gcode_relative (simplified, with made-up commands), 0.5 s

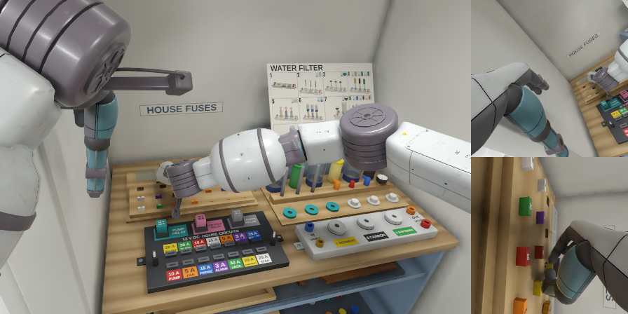R 953 103 30, 46 -61 -64, 82 56 6, 4, tips 24 39 134, 27 73 136, 9 54 85. L 575 360 410, 25 9 -96, -97 9 -24, 119, tips 22 14 152, 30 -130 154, 6 -130 154. Base. Camera 132 362 650, 75 -41 -52, -44 -90 7

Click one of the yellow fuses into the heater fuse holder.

T1 G91 G1 X0.0 Y0.3 Z-1.8 A0.0 B0.0 C0.0 S0.2
